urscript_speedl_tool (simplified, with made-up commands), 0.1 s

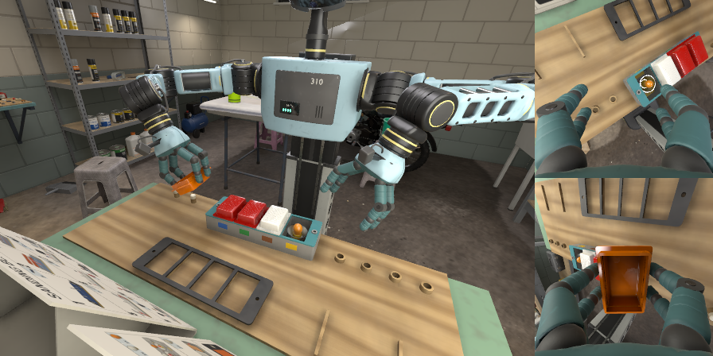R -174 299 549, 48 86 -17, -82 51 27, 55, tips 19 -35 131, 19 36 131, -19 36 131, -19 -35 131. L 179 281 431, -42 91 0, -54 -25 80, 95, tips 19 56 132, 19 -56 131, -19 -56 131, -19 56 131. Base. Camera 464, 2 47 89, 100 -4 0

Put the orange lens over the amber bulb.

right: speedl(in_tool([0.013, -0.080, 0.007, 0.69, 0.02, 0.03]), a=5)
right: rq_move(163)
right: set_thumb([0.000, 0.000, 0.000])
right: set_index([0.000, 0.000, 0.000])
right: set_middle([0.000, 0.000, 0.000])
right: set_ring([0.000, 0.000, 0.000])
left: speedl(in_tool([0.074, 0.059, -0.008, -0.23, 0.32, 0.44]), a=5)
left: rq_move(36)
left: set_thumb([0.000, 0.000, 0.000])
left: set_index([0.000, 0.000, 0.000])
left: set_middle([0.000, 0.000, 0.000])
left: set_ring([0.000, 0.000, 0.000])
set_base([0.000, 0.000, 0.00])
